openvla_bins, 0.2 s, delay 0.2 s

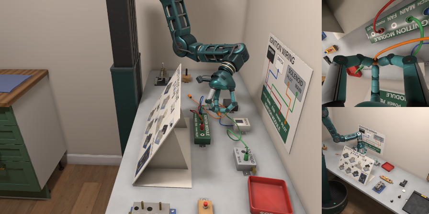R 221 23 991, -9 99 14, 84 0 55, 12, tips 0 -15 136, 13 8 136, -10 6 136. Base. Camera 1490, -3 -87 -50

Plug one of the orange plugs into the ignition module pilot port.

121 133 128 150 92 143 0 128 128 128 128 128 128 128 128 128 128 128 128
